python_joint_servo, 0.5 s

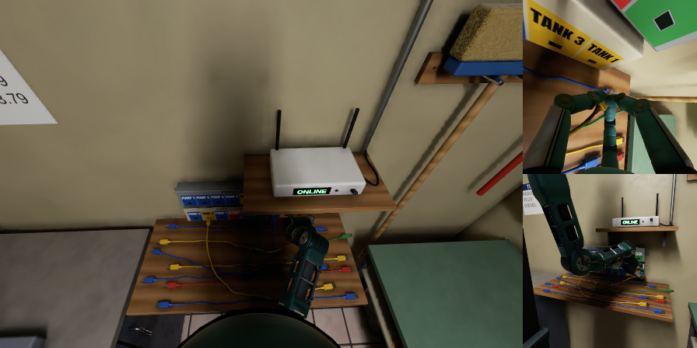R joints 26 7 93 31 -70 54, 547 -198 977, 61 -47 -64, -29 -88 37, 5, tips 0 -16 151, 1 0 149, -14 8 151. Torso joints 834. Base. Camera 110 -2 1733, 68 -2 -73, -3 -100 0
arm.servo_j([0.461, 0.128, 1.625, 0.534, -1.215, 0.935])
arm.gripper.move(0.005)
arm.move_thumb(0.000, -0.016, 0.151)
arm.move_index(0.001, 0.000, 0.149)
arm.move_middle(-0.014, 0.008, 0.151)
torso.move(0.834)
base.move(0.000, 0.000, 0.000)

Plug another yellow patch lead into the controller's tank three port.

arm.servo_j([0.539, 0.123, 1.619, 0.737, -1.373, 0.523])
arm.gripper.move(0.000)
arm.move_thumb(-0.001, -0.003, 0.145)
arm.move_index(-0.004, -0.003, 0.146)
arm.move_middle(0.001, -0.007, 0.140)
base.move(0.000, 0.000, -0.001)
